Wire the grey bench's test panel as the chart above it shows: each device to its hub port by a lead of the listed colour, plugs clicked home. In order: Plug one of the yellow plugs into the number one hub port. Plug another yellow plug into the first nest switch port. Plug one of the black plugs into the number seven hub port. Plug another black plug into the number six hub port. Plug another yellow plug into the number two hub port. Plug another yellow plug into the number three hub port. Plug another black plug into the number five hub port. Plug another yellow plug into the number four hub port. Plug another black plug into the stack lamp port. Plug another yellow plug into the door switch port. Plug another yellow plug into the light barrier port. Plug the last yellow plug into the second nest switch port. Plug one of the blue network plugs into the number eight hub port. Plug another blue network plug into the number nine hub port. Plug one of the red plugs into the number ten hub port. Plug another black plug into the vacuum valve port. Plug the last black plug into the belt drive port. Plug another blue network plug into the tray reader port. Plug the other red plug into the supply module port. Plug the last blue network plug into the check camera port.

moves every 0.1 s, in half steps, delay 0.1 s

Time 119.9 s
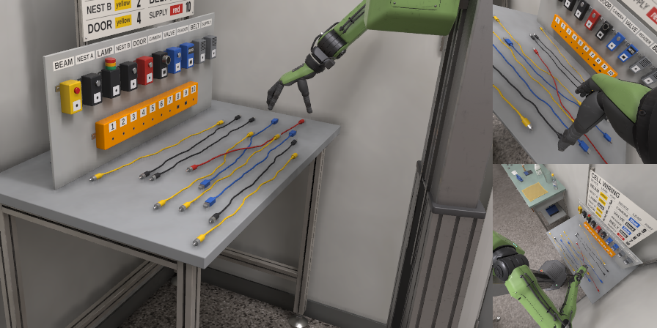C524 R542636672500600500401500514096t515488623i521606624m504606625r487607622e617536684

hold
Rm500498500
Ri498500500m500481499r500489501
Ri496500500m500456485r500458494
Ri495500500m502445462r502437467
Rm502458456r503449447
Ri498500500m502482469r502477457
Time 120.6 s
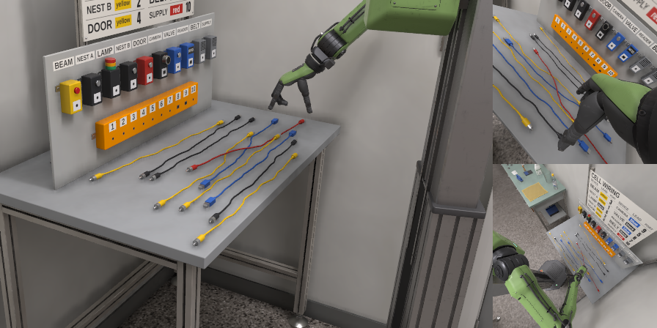C524 R542636672500600500401500514072t515488623i516604624m506545585r490540581e617536684

Rr501496479
Rm500499494r500499493
Rt500501500i500499500m500500495r500500495
R496498505504500500500t500509501i500491501
R490496515511500500500t500513501i500488501
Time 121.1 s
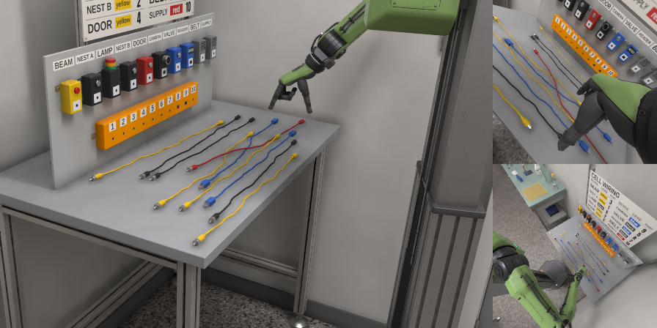C524 R542635672500600501401500514067t515490624i516602625m506544575r490540567e617536684

R480494531517500500500t500514499i499485495
R473490545525500501500t500512493i500486489
R464484561534502500500t500513486i501486483
R457476576541506498500t500511485i501489488
R452470589546510498500t501512489i501490494
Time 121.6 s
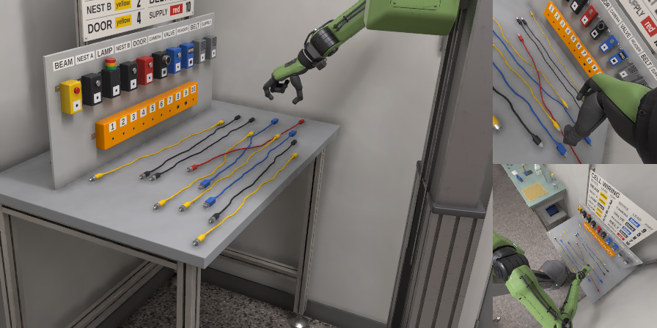C524 R534632686501597525401497515033t516513612i516577609m506544574r490540566e615540683

R449464598546514496500t501512495i501490499
R447458604544518495500i500494500
R448454607541524492500t501508499i501494500
R450452601536526490500t500499499i501497499r500500499
R452450595528526489500t500504497i501491496m500500497r500500497
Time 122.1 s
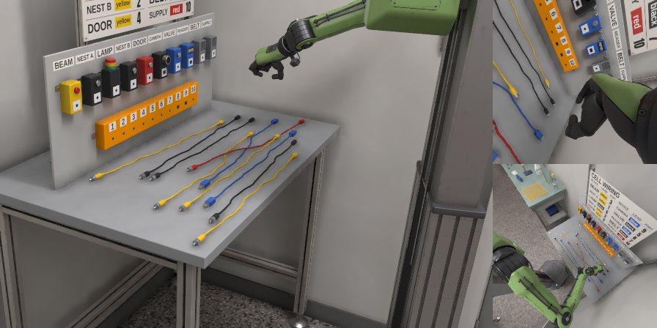C524 R522620716516579559405496532015t517525606i518566608m506544574r490540566e609555678

R461450584521524491500t500501500i500499500m501500500r501500500
R470454570514522492500m500500501r500500501
R481462553509516493500t501501500i500500501r500500501
R488472538506512496500t501501500i500501500
R494482521503506497500
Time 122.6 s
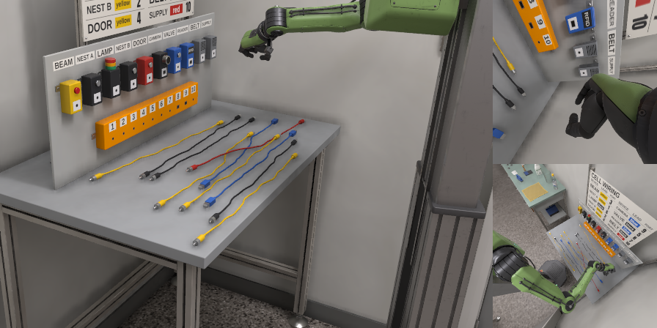C524 R517611730531572562411498546011t518528606i518565608m506544574r490540566e596562676

R498490510
hold
hold
hold
R500502500
R501510498e500512500
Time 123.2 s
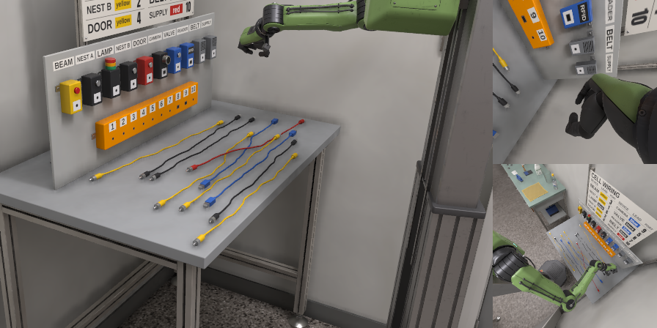C524 R517610731531572562411498546011t518528606i518566608m506544574r490540566e595562676

R501522498e500524500
R498534499e500536500
R498544499e498544499
R498552499e499550497
R501554498e499552497
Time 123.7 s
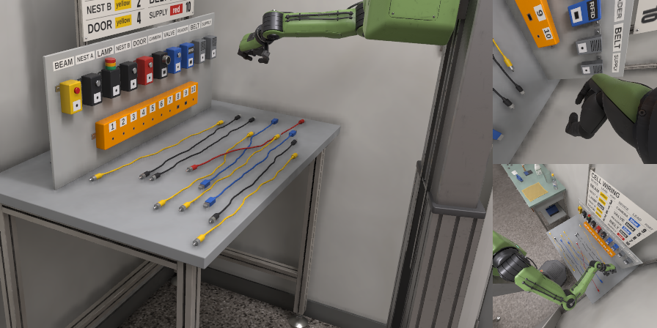C524 R517618731531572562411498546011t518528606i518566608m506544574r490540566e595571676

R500552500e499550497
R501550498e499548497
R499548497e498548499
R499550497e499548497
R498550499e498548499
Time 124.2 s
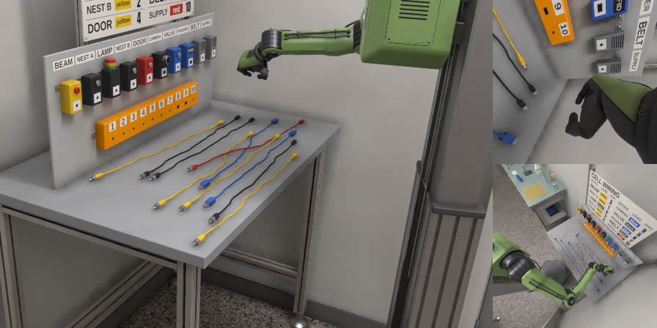C524 R517632731531572562411498546011t518528606i518566608m506544574r490540566e595584676

R500548500e500546500
R500548500e500546500
R500546500e500546500
R498548499e498548499
R499546497e498548499
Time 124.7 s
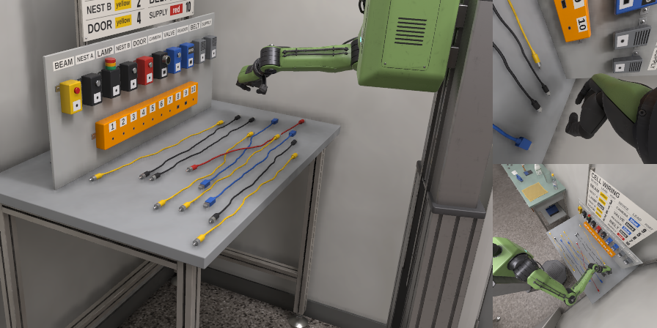C524 R517644731531572562411498546011t518528606i518566608m506544574r490540566e595597676

R501548498e500548500
R500548500e500548500
R500548500e500548500
R498542499e499544502
R501532498e501538503
